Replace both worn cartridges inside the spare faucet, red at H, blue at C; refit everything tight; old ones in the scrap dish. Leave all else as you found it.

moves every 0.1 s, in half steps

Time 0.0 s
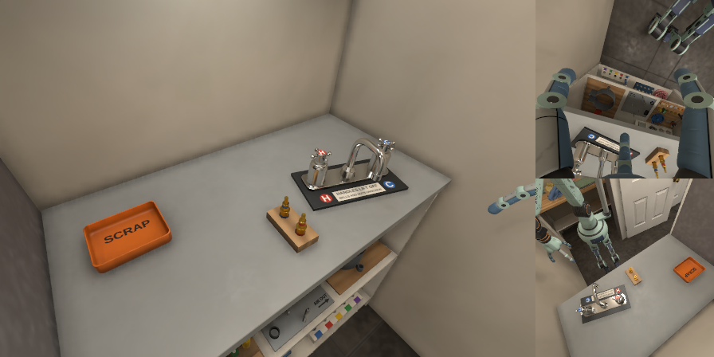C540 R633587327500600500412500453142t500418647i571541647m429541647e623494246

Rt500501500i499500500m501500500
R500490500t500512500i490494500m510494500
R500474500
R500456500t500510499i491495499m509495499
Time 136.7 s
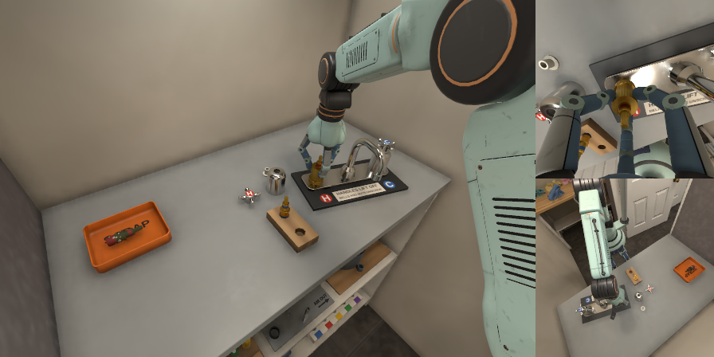C540 R541607390499600499588500452029t500477646i522508645m483514646e556510312

R500500500500496500500t501525487i461494477m524469477
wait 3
Rt501525487i462494477
Rt501514494i478492489m517483489
Rt500501500i498500500m502498500
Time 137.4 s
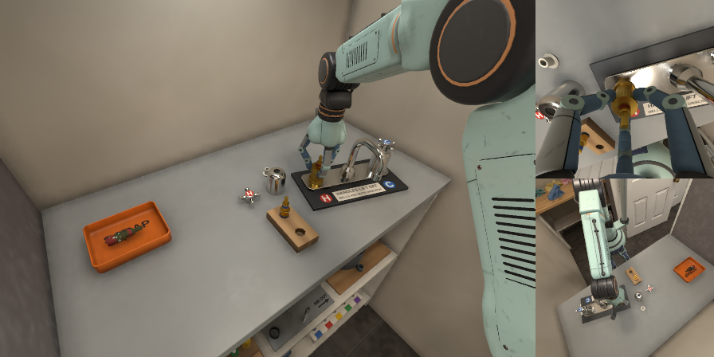C540 R541607390499600499590500455029t500477646i521509645m480512646e556511312

R498498498500502498500t500498500i501501500m499501500
Rt500496500i503503500m497502500
R500492500m496501499
R500474500500502500500m497501500
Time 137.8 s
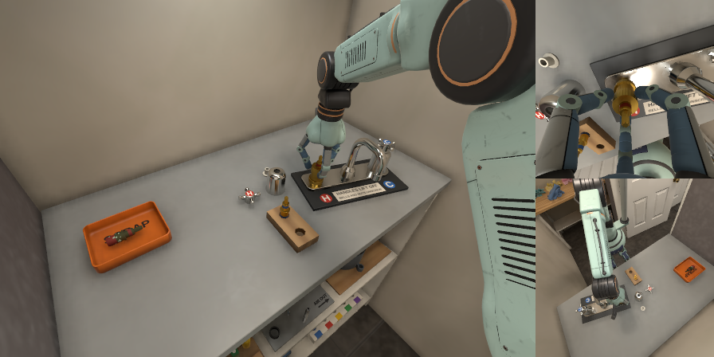C540 R541607390500600499589500455037t500473646i525511646m478514646e556510311

R500458500
R500446500t500499500i501502500m498501500
R500440500500498500500t500498500
R496440499500490500500i501502500m498500500
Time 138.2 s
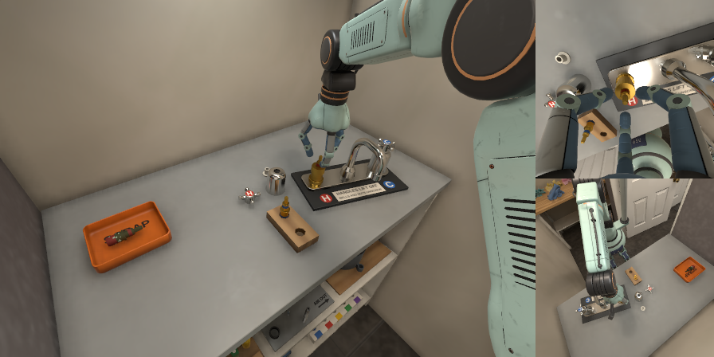C540 R541596390500600500589500455041t500472646i525513646m475515646e556508308

R481446494500476500500t500489501i509507501m490505501
R453456490500458500500
R430472485500440500500m493504500
R412490481500420500500t500497500
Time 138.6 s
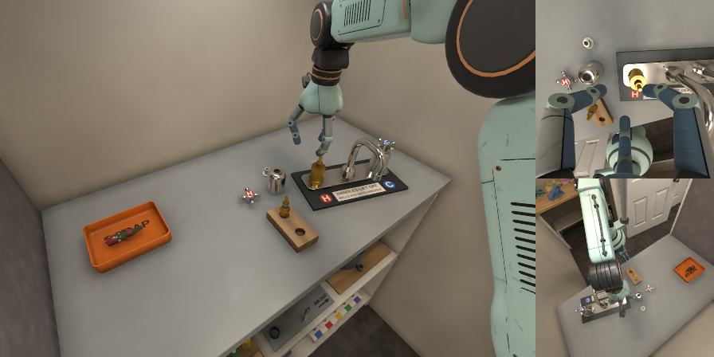C540 R532586388500600500599500483060t500462647i533519647m467519647e554506306

R410508481500414500500
R418528482500426500500
R439540487500446502500
R471536494500468502500
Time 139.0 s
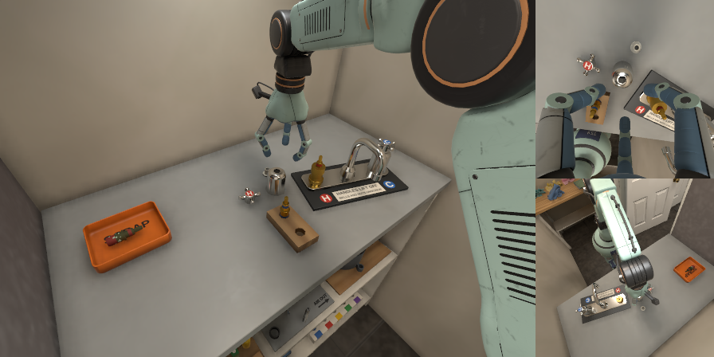C540 R515591385501600500593499537062t500461647i534519647m466520647e548509306

R492526498500484500500
R498516500500492500500
R498508500
hold
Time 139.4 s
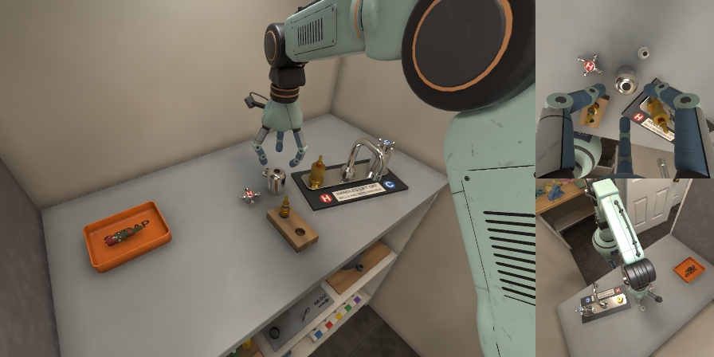C540 R514595384501600500589500545062t500461647i534519647m466520647e547510307

hold
R502500500
hold
hold
hold
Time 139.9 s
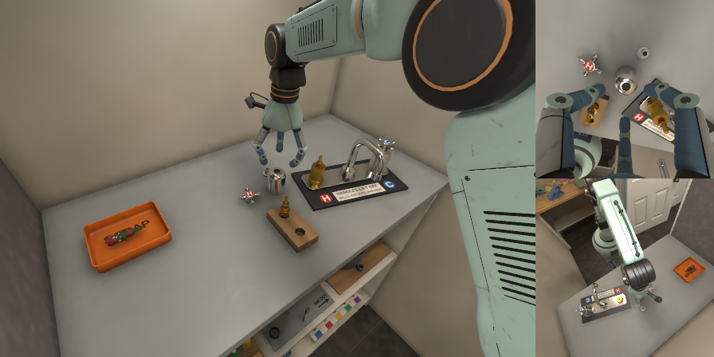C540 R514595384500600500589500545062t500461647i534519647m466520647e547510307

R499516504
R499532506
R499544506
R499548504
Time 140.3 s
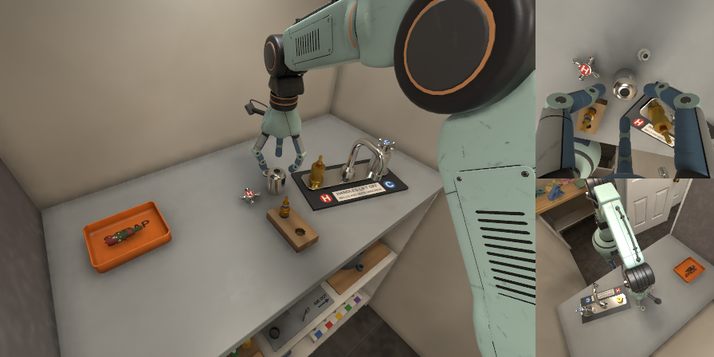C540 R514601385500600500589500545062t500461647i534519647m466520647e546511309

R500548502
R500540500t500506500i495497500m504497500
R500528500
R500518500t500506500i495497500m504497500
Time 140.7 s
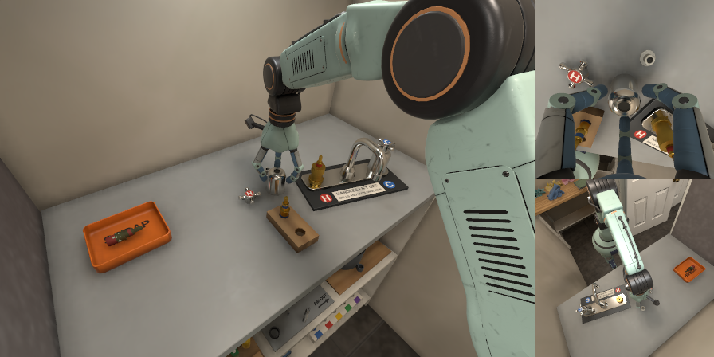C540 R514610385500600500589500545055t500465647i531518647m469518647e545514311

R500510500t500506500i495497500m504498500
Rt500506500i495497500m504498500
Rt500501500i495497500m504498500
Rt500501500i499499500m501500500
Rt500508497i491495496m508495497
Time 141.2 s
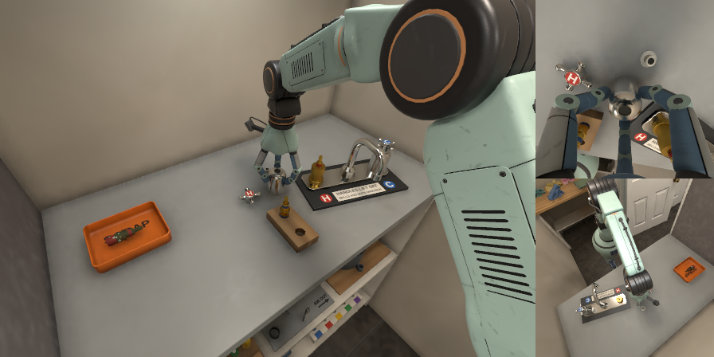C540 R514611385500600500589500545046t500469647i527515647m472516647e545514312

Rt500515495i484491493m515491494
Rt500519493i478488490m521488491
Rt500517493i480488490
hold
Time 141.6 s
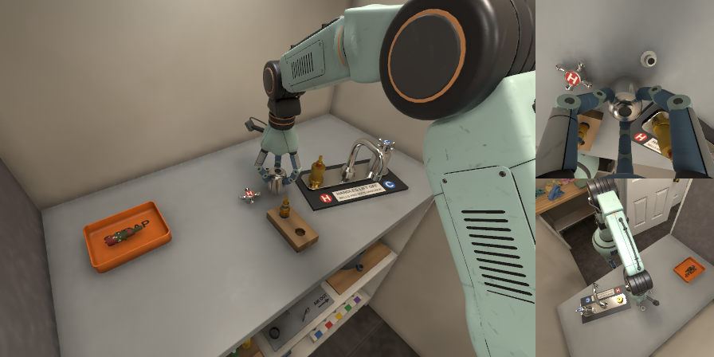C540 R514611385500600500589500545043t500472646i525515646m473516646e545514312

Rm520487491
R500496500t500516494
R500488500
R500476500500498502500
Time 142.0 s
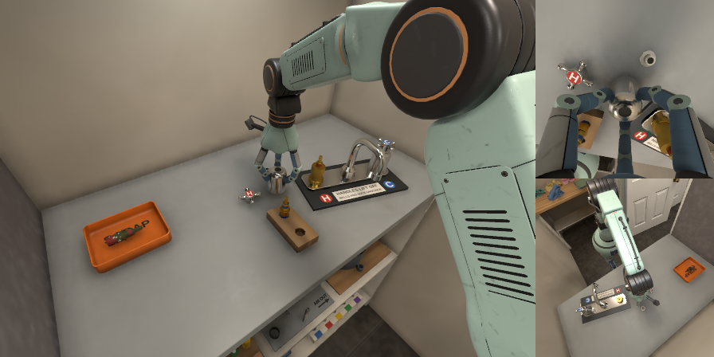C540 R514609385500600500589500545043t500472646i525515646m473516646e545514311

R502462500500488502500
R506450499500472500500
R512440503500452500500
R520434504500432500500
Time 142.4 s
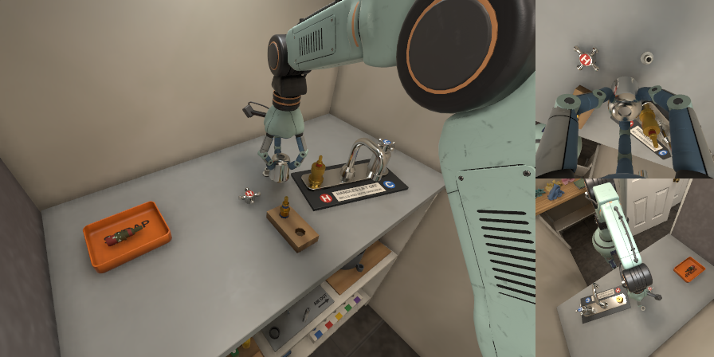C540 R515598386500600500574500567043t500472646i525515646m473516646e547511309

R531436507500412500500
R538438506500398500500
R543444507500390500500
R551450509500388500500
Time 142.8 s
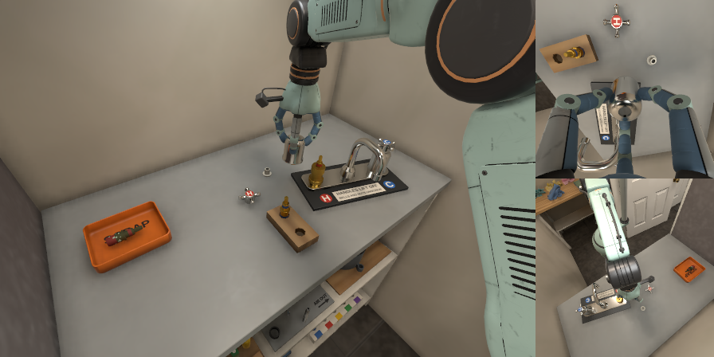C540 R524585387499600500506500600043t500472646i525515646m473516646e551508306

R557458510500388500500
R559464511500388498500
R557476512500398498500
R551490511500410500500
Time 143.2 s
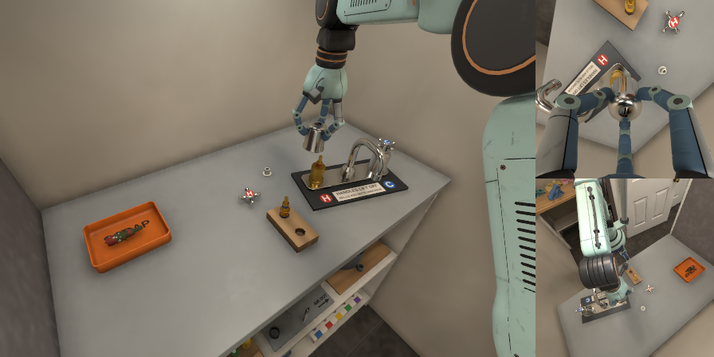C540 R537578390500600500434500575043t500472646i525515646m473516646e555506305

R539506508500428500500
R526516503500446498500
R512518503500466498500
R504514501500484500500
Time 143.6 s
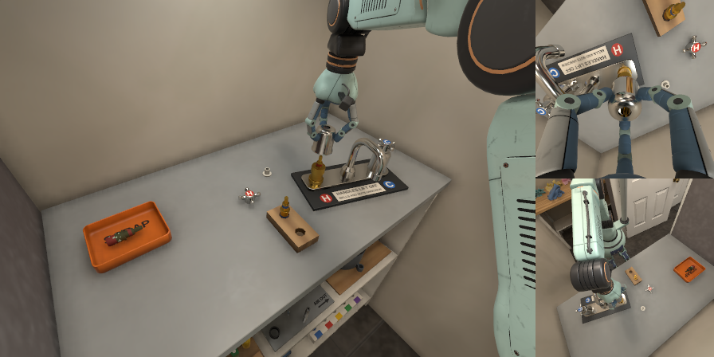C540 R541581391500600500412500548043t500472646i525515646m473516646e557506306

R500510500500494500500
R500508500
hold
hold
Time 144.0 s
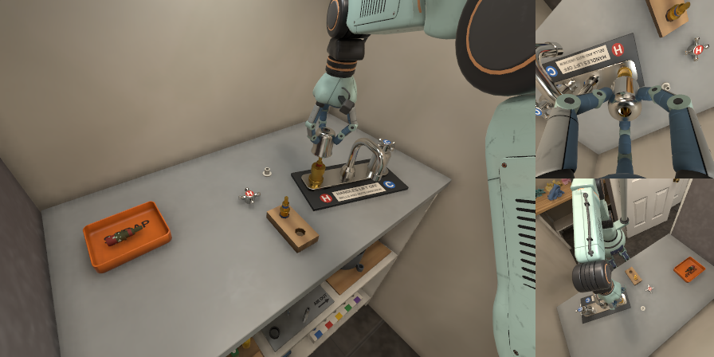C540 R541583391500600500411500546043t500472646i525515646m473516646e557506306

hold
R499516496
R499536494
R501548496502500500500
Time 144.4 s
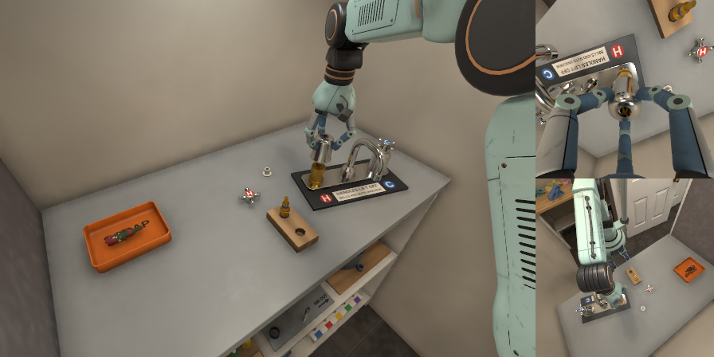C540 R541588390500600500411500546043t500472646i525515646m473516646e557506306

R500554500
R500556500
R500554500
R500544500
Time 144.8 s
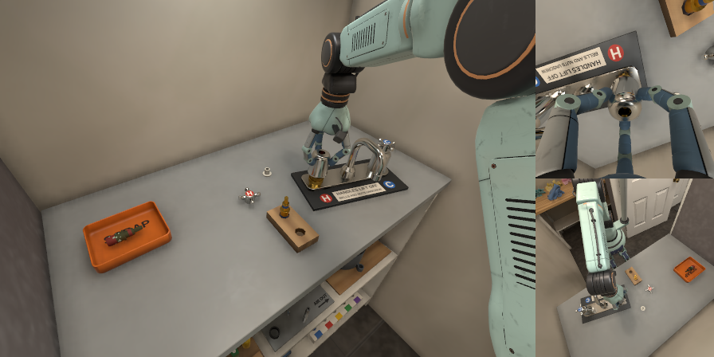C540 R542600390500600500411500546043t500472646i525515646m473516646e556508308

R500532500
R500524500
R500518500
R500510500
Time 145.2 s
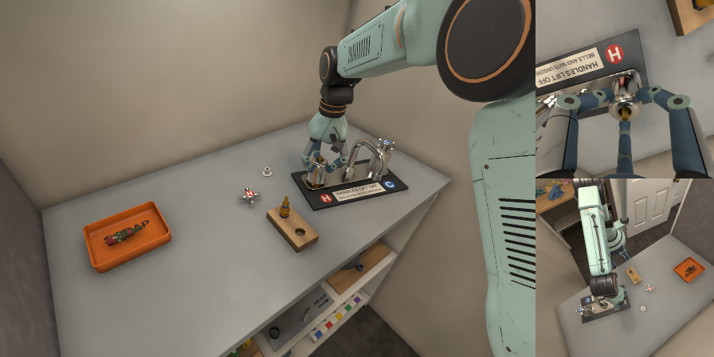C540 R541605390500600500411500546043t500472646i525515646m473516646e556509310

hold
Ri481488491m520486490
hold
R500500500500504500500
R500502500500522500500
R500502500500546500500
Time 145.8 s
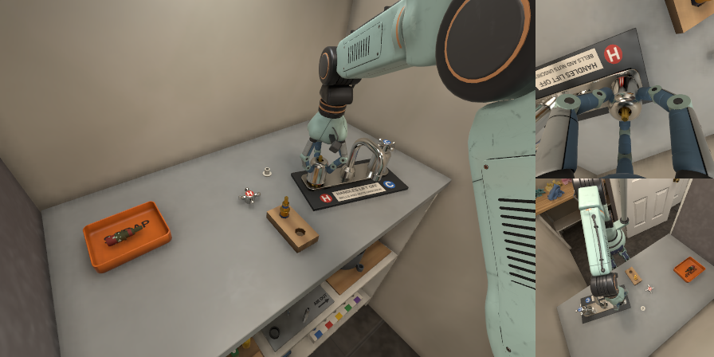C540 R541605390500600501414500552043t500472646i525514646m473516646e556509310

R500502500500572500500
R500502500500592500500
R500502500500600502500
R500502498500602502500
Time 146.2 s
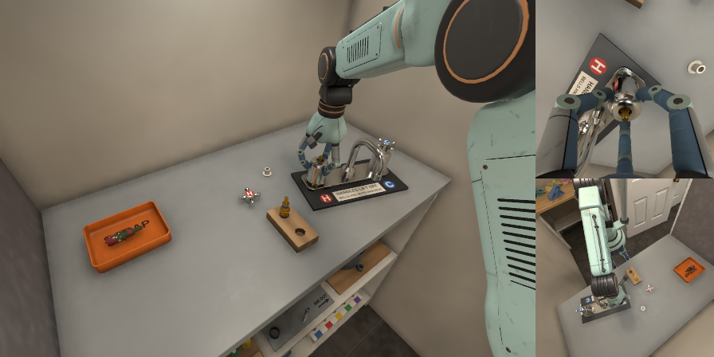C540 R541605390500600500462500592043t500472646i525514646m473516646e556509310

R502502498500602500500
R502502498498602500500
R502502498500600500500
R502502498500604500500
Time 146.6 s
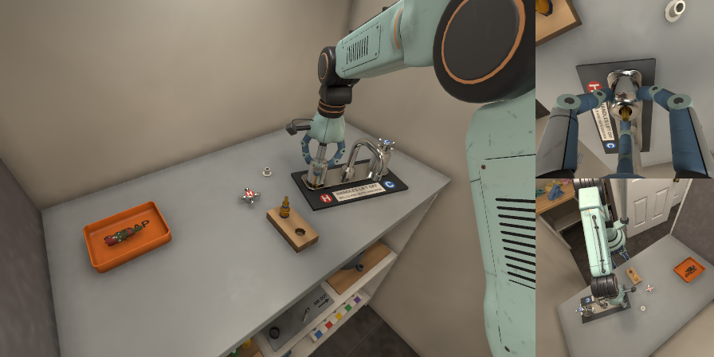C540 R541605390500600500536500593043t500472646i526514646m474516646e556509310

R502502498500602500500
R502502498500600500500i479489491m517485491
R503502497500602500500
R503502497500604500500
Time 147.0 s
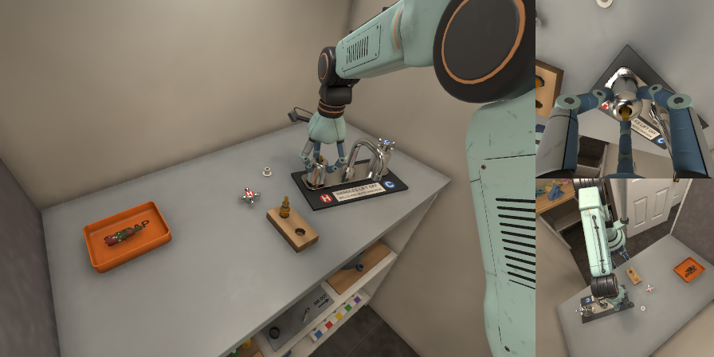C540 R541605390500600500591500542043t500472646i526514646m475516645e556509310

R503502497500602500500
R503502497498602500500
R503502497498602500500i478491491m516485492
R501502496500602500500
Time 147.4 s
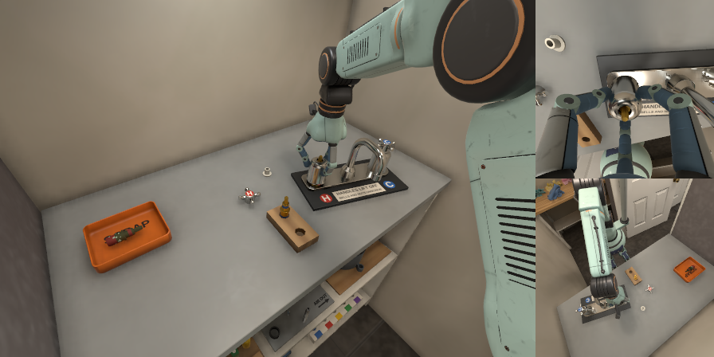C540 R541605390500600500594500467043t500471646i526513646m475515645e556510311

R501502496500602500500
R501502496498600500500
R501502496498582500500
R499502496498558500500t500513495i484493494m513490494
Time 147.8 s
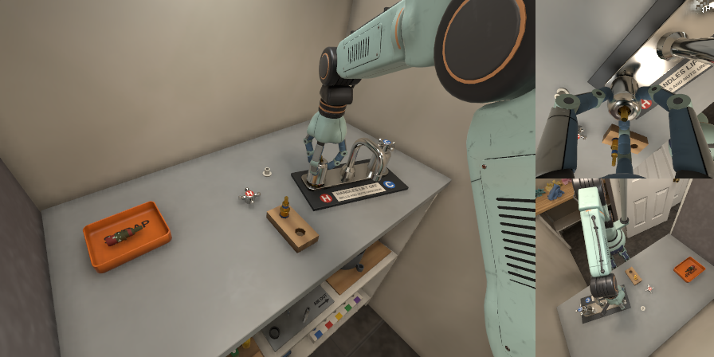C540 R542605390500600500551500414043t500470647i525514646m474514645e556509310

R499502496498528500500t500505499i495498499m505497499
R499502496500498500500t500499500i501501500m499501500
R499502496500452500500t500497500i503502500m498502500
R498504498498414500500t500497500i504502500m497503500
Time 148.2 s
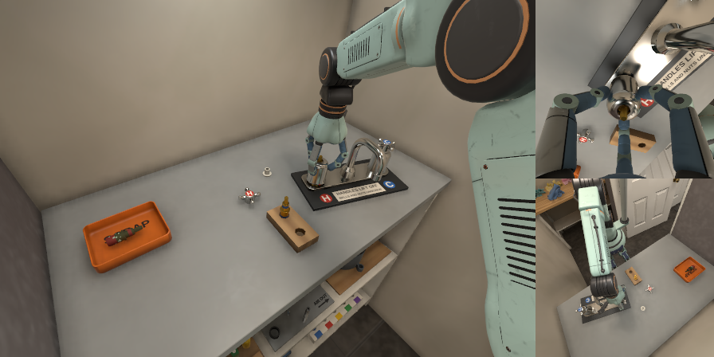C540 R541605390500600500553500415047t500467647i527515646m473515646e556509310

R500502500498396500500i503501500m498502500
R500500500500394500500m499500500
R500498500502394500500t500499500i501501500m499500500
R500498500500394500500i501501500m499501501
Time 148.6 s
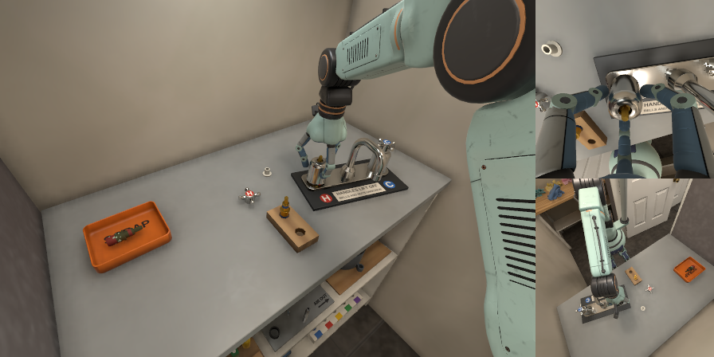C540 R541605390500600500597500477052t500466647i530516647m471516646e556509310

R500500500500394500500
R500500500500394500500i500501500
R500500500500394500500i500501500
R500500500500394500500
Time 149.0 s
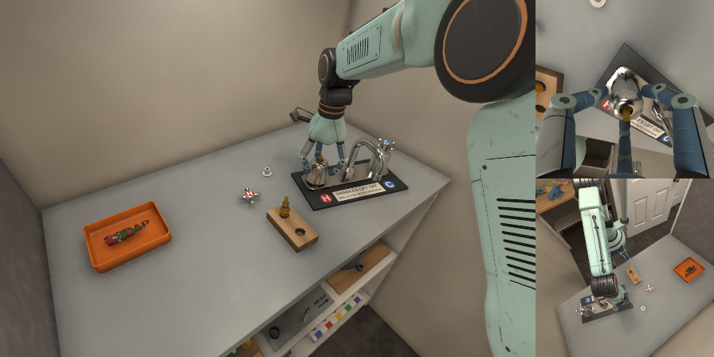C540 R541605390500600500585500553054t500465647i531517647m470518647e556509310

R500500500500394500500
R500500500500394500500
R500500500500394500500
R500500500500396500500
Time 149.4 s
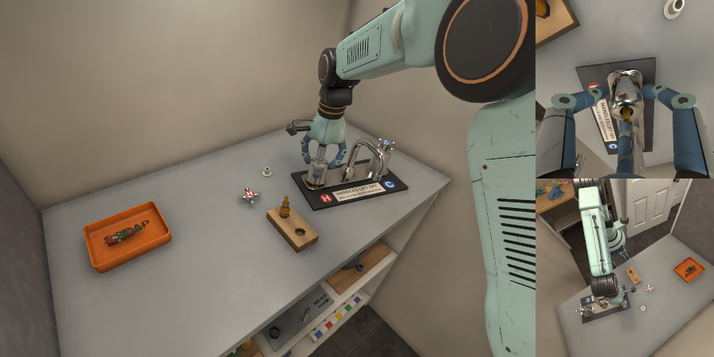C540 R541605390500600500521500598054t500465647i531517647m470518647e556509310

R500500500500394500500
R500500500500394500500
R500500500500394500500
R500500500500394500500
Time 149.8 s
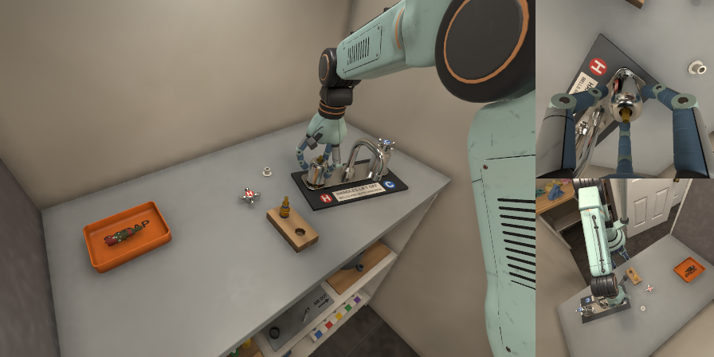C540 R541605390500600500444500583054t500465647i531517647m470518647e556509310

R500500500500394500500
R500500500500394500500
R500500500500396498500
R500500500500396498500
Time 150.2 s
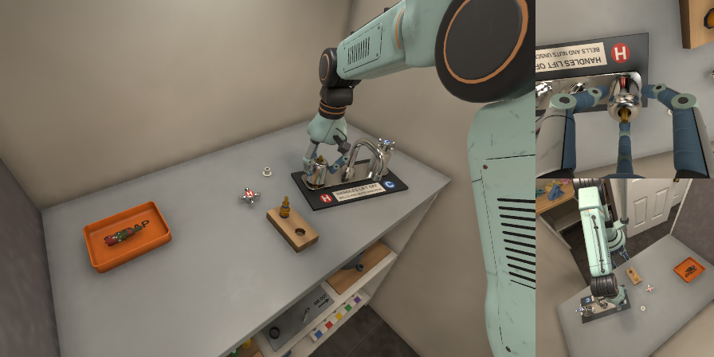C540 R541605390500600500402500519054t500465647i531517647m470518647e556509310

R500500500500392500500
R500500500500394500500
R500500500500394500500
R500500500500400500500t500506500i496498500m504497500
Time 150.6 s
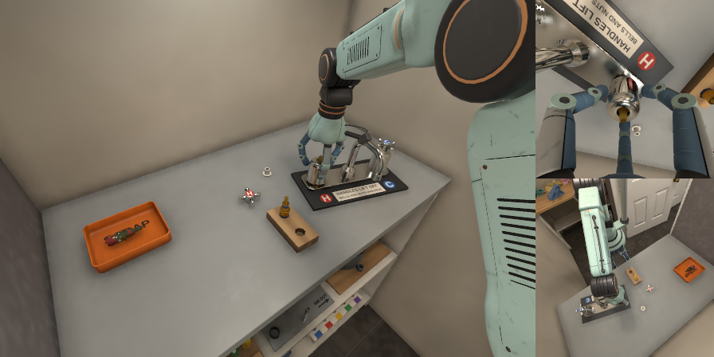C540 R541605390500600500418500443054t500465647i531517647m470518647e556509310

R500500500500420500500
R500500500500448500500t500506500i496498500m504497500
R500500500500474500500t500500499i496498500m501500500
Ri496498500
